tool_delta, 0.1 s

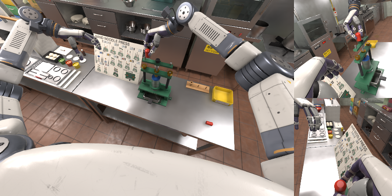R 5 359 501, -38 86 -34, -63 3 78, 10, tips 16 29 124, 15 62 126, 6 45 62, -10 43 56, -22 41 51. L -290 362 500, 39 90 -21, -84 26 -47, 90, tips 15 6 124, 20 -99 125, 4 -99 125, -12 -99 121, -28 -99 105. Base. Head 9 58. Camera 1505, 0 85 53, 100 0 0

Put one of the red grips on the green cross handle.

R499525497499506498490t502523492i504478491m500500501r500500501l500500500 L500500500500500500501t500500500i500499500m500501500l500501500 B500500500 E500500
